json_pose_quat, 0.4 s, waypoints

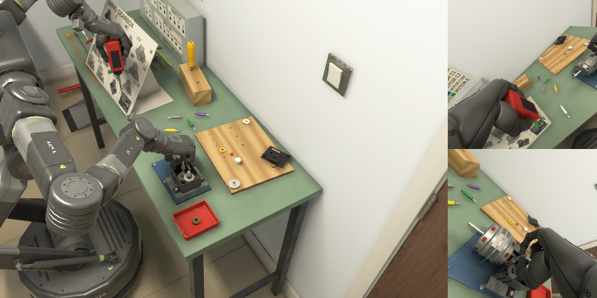R 376 -344 91, 12 -8 -99, 99 0 12, 0, tips 18 37 106, 22 52 108, 7 45 63, -11 43 56, -22 42 51. L 320 0 284, 0 1 -100, -98 17 0, 36, tips 15 -19 124, 21 -70 125, 4 -70 125, -13 -67 121, -27 -67 109. Base. Camera 47 -1082 992, 37 58 -72, 86 -51 3
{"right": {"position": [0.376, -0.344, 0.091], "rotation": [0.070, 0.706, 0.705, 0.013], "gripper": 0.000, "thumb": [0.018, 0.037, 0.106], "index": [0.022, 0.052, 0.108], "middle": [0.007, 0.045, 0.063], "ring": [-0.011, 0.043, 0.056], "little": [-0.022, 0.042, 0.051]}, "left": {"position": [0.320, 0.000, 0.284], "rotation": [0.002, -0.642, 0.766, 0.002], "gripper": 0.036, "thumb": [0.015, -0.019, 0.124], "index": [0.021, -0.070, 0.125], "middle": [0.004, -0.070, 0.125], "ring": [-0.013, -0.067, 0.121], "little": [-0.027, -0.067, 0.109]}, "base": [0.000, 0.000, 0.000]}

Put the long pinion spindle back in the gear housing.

{"right": {"position": [0.376, -0.344, 0.088], "rotation": [0.070, 0.706, 0.705, 0.012], "thumb": [0.019, 0.043, 0.103], "index": [0.021, 0.046, 0.103], "middle": [0.007, 0.044, 0.064], "ring": [-0.010, 0.043, 0.056], "little": [-0.021, 0.041, 0.052]}, "left": {"position": [0.320, 0.000, 0.285], "gripper": 0.021, "thumb": [0.017, -0.058, 0.111], "index": [0.020, -0.049, 0.118], "middle": [0.005, -0.058, 0.121], "ring": [-0.012, -0.062, 0.120]}}
